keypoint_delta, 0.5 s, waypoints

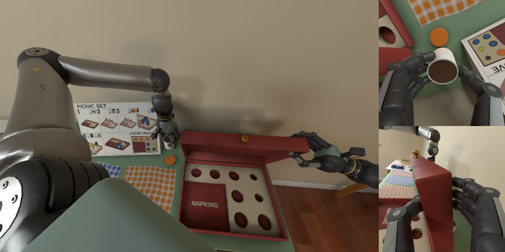R 360 385 281, -90 -11 42, 44 -32 84, 32, tips 0 -26 145, 23 24 146, 0 24 147, -23 24 147. L -102 524 416, 0 100 0, -86 0 51, 47, tips 0 34 145, 23 -19 146, 0 -30 146, -23 -21 146. Base. Head 32 46. Camera 682, 0 72 70, 100 0 0

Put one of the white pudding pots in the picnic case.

R505485549503505506499526502t500501499i500500500m500500500r500500500 L489500438509500488489500513t500488497i500506498m500507499r500507498 B500500500 E499500
